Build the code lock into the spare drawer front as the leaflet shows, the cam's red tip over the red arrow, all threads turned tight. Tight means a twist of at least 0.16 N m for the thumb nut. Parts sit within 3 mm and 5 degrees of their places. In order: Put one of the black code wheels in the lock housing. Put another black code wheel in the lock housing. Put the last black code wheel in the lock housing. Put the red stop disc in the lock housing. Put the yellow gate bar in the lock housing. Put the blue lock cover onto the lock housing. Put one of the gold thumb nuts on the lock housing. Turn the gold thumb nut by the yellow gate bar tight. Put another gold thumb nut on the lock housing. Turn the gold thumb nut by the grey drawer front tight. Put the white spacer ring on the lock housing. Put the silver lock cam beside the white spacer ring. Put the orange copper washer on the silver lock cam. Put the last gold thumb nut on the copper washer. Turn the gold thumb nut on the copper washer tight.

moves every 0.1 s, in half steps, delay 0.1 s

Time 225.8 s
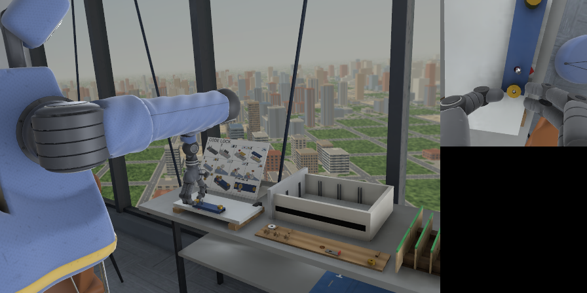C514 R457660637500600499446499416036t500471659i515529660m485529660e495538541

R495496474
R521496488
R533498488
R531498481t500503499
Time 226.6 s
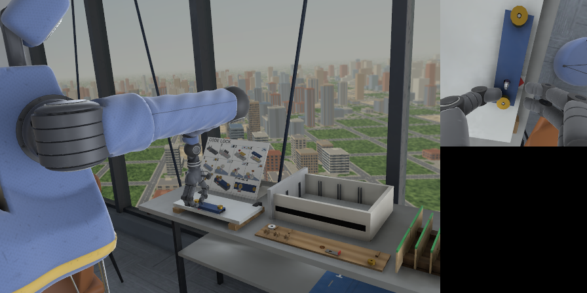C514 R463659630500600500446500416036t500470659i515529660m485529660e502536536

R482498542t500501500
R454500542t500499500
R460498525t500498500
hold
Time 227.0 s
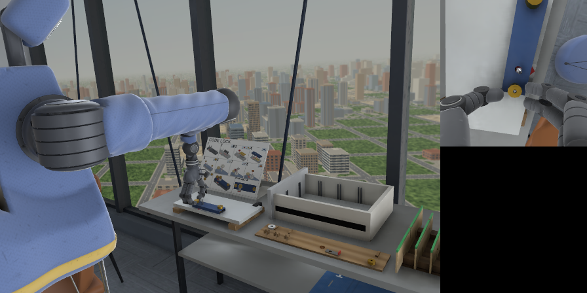C514 R458660637500600499446499416036t500471659i515529660m485529660e495538542

hold
hold
R485498481
R474498467
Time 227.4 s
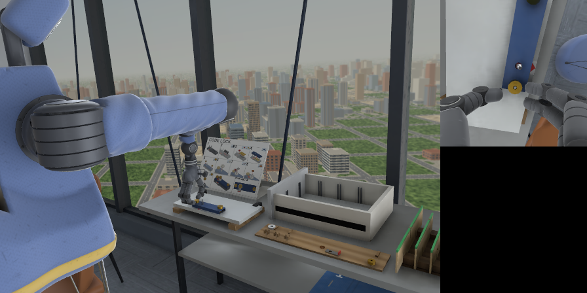C514 R457659637500600500446500416037t500470658i515529660m485529660e494538542

R492498474
R517496489
R531498489
R533498482t500503499
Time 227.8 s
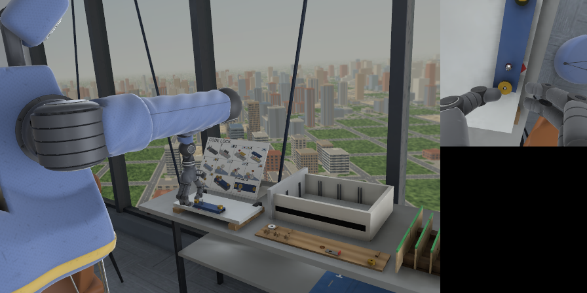C514 R456659633500600500446500416040t500467659i515529660m485529660e497537540

R526498472t500504499
R517498472t500505499
R516498499t500505499
R512498530t500504499
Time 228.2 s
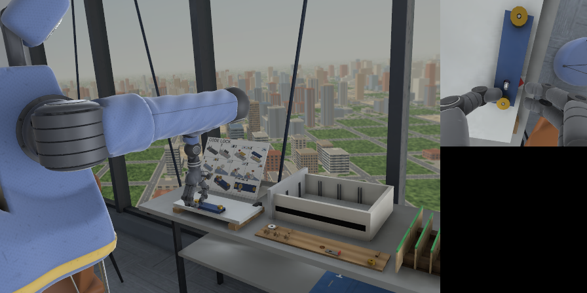C514 R462659629500600500446500416037t500469659i515529660m485529660e503537536

R482498545t500500499e453504532
R451498539t500499500e446504536
R448498506e470502521
R465498475t500499501e503502497
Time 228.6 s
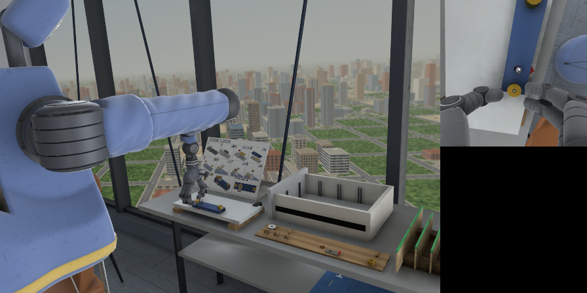C514 R457659637500600500446499416036t500471658i515529660m485529660e495537542

R495498474
R520498486t500499500
R533498488
R531498481t500503499
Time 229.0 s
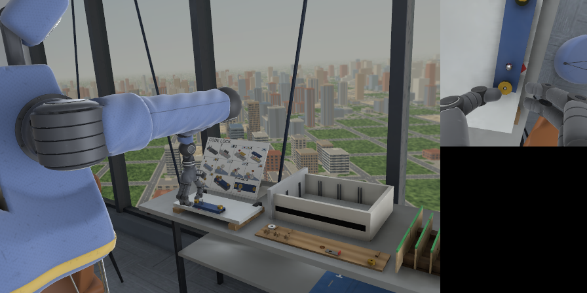C514 R457659633500600500446500416040t500467659i515529660m485529660e497537541

R526498472
R519498471t500505499
R517496497t500506498
R515496527500498500500
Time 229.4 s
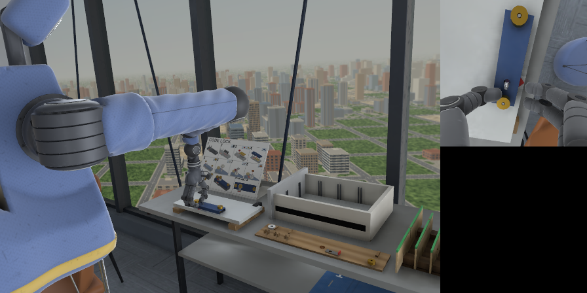C514 R462659629500600500446500416037t500469659i515529660m485529660e502536536

R497498537500486500500t500500499
R478500527500476500500t500498501
R480498511501466499500t500498501
R493498501501462499500
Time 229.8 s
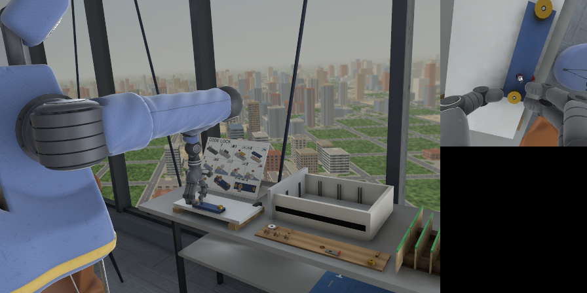C514 R461659635500600500461500408037t500470659i515529660m485529660e497535541

R499498499500464500500
R499498499500470500500
R499496499500482500500
hold
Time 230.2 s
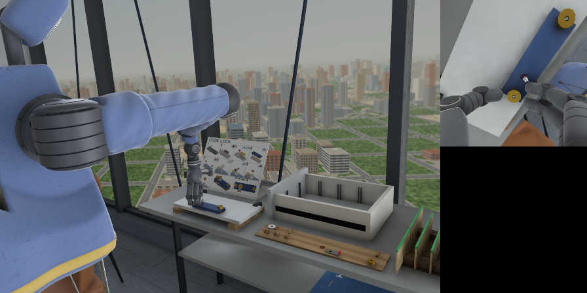C514 R461659635500600500481500402037t500470659i515529660m485529660e496533541

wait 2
R497498500t500505500i500495500m500495500
R497498503
Ri500495500m500495500
Rt500503500i500495500m500495500
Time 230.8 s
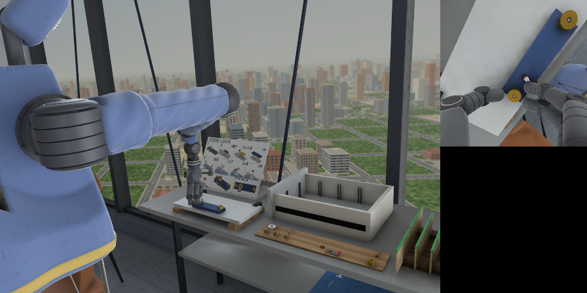C514 R461659636500600500482500402030t500473659i515526660m485526660e495533542

Ri500495500m500495500
Rt500502500i500495500m500495500
Rt500503500i500495500m500495500
Rt500504500i500495500m500495500
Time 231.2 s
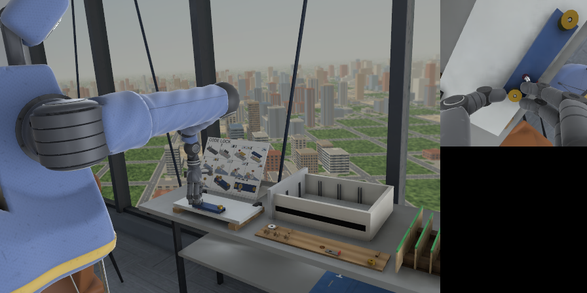C514 R461659636500600500481500402022t500476659i515520660m485520660e495533542

Rt500504500i500495500m500495500
Rt500504500i500495500m500500499
R499498499500506500500t500499500i500498500
R499498499500514500500t500502498i500497498m500496498
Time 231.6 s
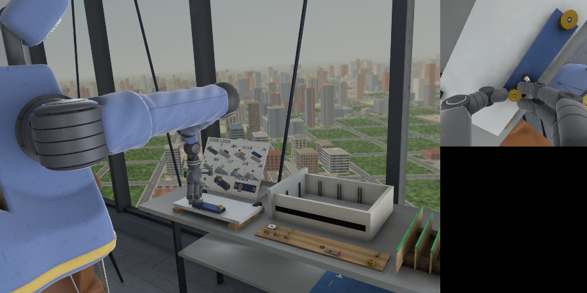C514 R461659636500600500482500402014t500480659i515515661m485517661e495533542

R499498499500524500500t500506496i500495497m500492497
R497496500501530499500t500508495i500494496m500491497
R499496499500534500500t500508496i500494497
R499496499500536500500t500509496i500493497m500491497
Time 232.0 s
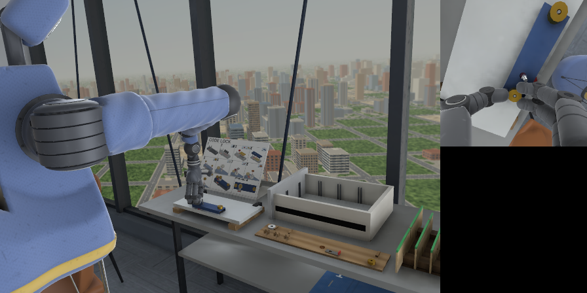C514 R461659636500600500466500406012t500480658i515514660m485516660e496535541

R497496500500538500500t500510495i500493496m500490496
R497496500500536500500t500511494i500492496m500489495
R497496500500536500500e494500506
R497496500499536499500e487486507
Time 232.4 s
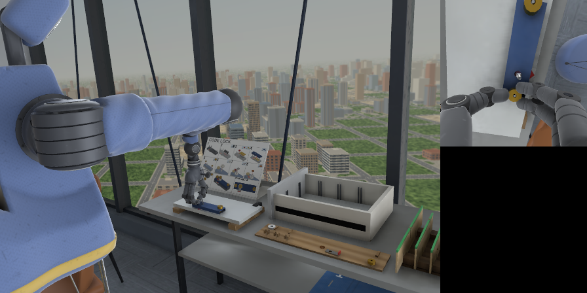C514 R461659636500600500442500419011t500481658i515513660m485516660e497538540

R497496500499530499500
R497496500500520500500
R497496500500514500500
R499498499500500500500
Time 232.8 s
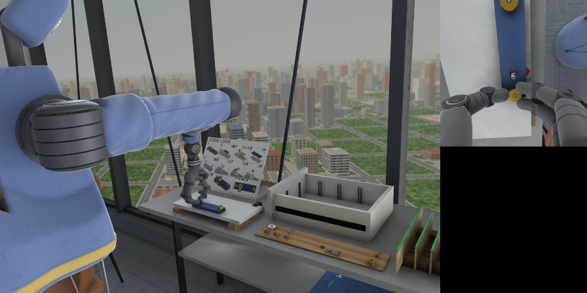C514 R461659635500600500425500434011t500481658i515513660m485516660e497537540

hold
hold
hold
hold
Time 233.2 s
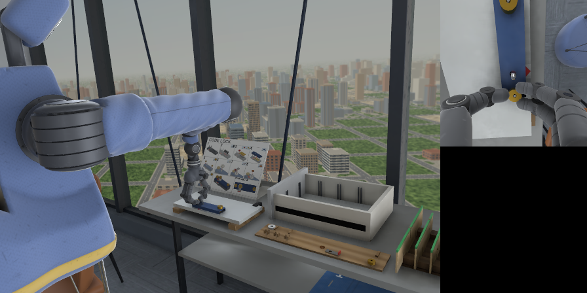C514 R461660635500600500426500432011t500481658i515513660m485516660e497537540

hold
R497498500500496500500t500505497i500497498m500495497
R497496500500494500500t500499500i500500501m500499500
R497496500500496500500t500498500i500502500m500501500
R497496500500498500500t500497500i500503500m500503500
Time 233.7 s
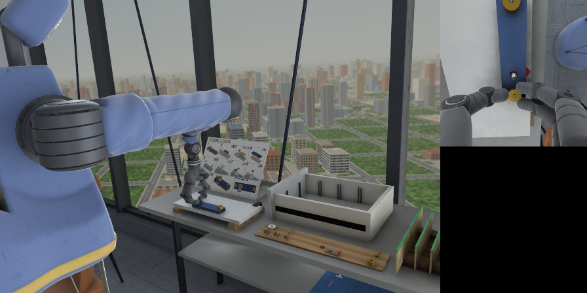C514 R461659635499600500429500430013t500479658i515514661m485517661e497537540

R499494499499498499500t500497499i500504499m500504499
R499494499t500494501i500510500m500507500
Rt500497500i500510499
Ri500507500m500503500
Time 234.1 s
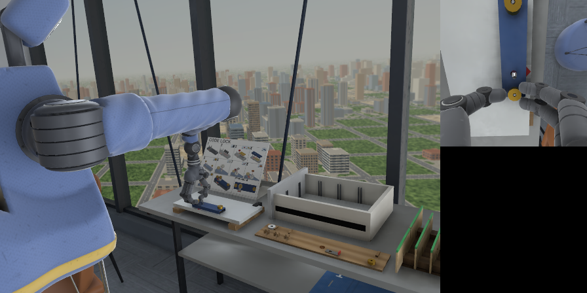C514 R461659635500600500429499429024t500475659i515520660m485523660e497536540

Ri500502500
hold
R499496499t500499500i500501500m500501499
R497492500i500501500
R499486499503500500500m500501500
